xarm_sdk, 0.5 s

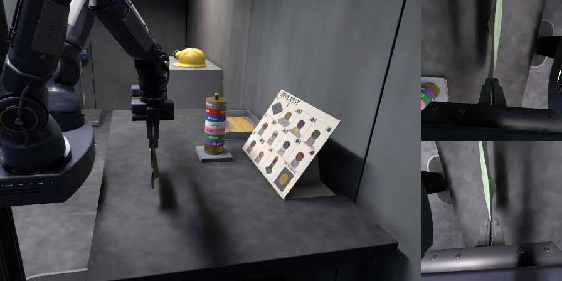R 354 -120 203, 0 0 -100, 100 -3 0, 2. L 355 61 202, 0 0 -100, -100 2 0, 2. Base. Camera 302 -970 552, 23 90 -37, 97 -23 5
right.set_servo_cartesian([353.8, -119.9, 202.6, -179.9, 0.2, 88.5])
right.set_gripper_position(18)
left.set_servo_cartesian([355.2, 61.5, 202.3, -179.9, 0.0, -91.4])
left.set_gripper_position(19)
base.move(0.0, 0.0, 0.0)

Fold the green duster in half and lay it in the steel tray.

right.set_servo_cartesian([354.6, -46.4, 202.7, -179.8, 0.2, 89.0])
right.set_gripper_position(0)
left.set_servo_cartesian([355.5, 135.7, 202.4, -180.0, 0.0, -90.7])
left.set_gripper_position(30)
base.move(0.0, 0.1, 0.0)
